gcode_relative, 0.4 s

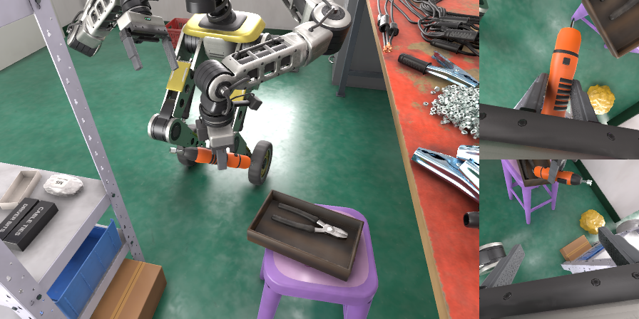R 348 33 742, 42 53 -74, 91 -22 36, 110. L 469 255 600, -11 -4 -99, 82 56 -11, 33. Camera 971 507 1077, -70 -29 -65, -37 93 -1

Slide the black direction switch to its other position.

T1 G91 G1 X0.0 Y0.0 Z0.0 A0.0 B0.0 C0.0 S110.0
T2 G91 G1 X14.9 Y77.4 Z-25.3 A8.8 B-1.0 C-13.5 S0.0
